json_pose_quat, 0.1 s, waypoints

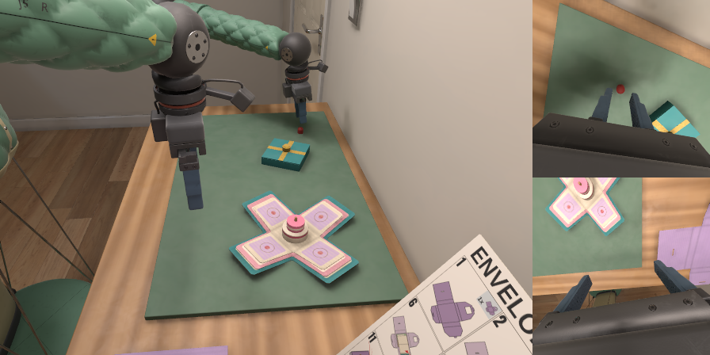R 626 -394 247, 0 0 -100, 0 -100 0, 110. L 962 114 71, 14 0 -99, 0 -100 0, 32. Base. Camera 641 -875 586, 17 79 -59, 98 -21 0
{"right": {"position": [0.626, -0.394, 0.247], "rotation": [0.001, -1.000, 0.000, 0.001], "gripper": 0.110}, "left": {"position": [0.962, 0.114, 0.071], "rotation": [0.001, -0.998, 0.001, -0.069], "gripper": 0.032}, "base": [0.000, 0.000, 0.000]}

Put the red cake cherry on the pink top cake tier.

{"right": {"position": [0.626, -0.393, 0.247], "rotation": [0.001, -1.000, 0.000, 0.000]}, "left": {"position": [0.962, 0.113, 0.037], "rotation": [0.001, -0.997, 0.003, -0.072]}}
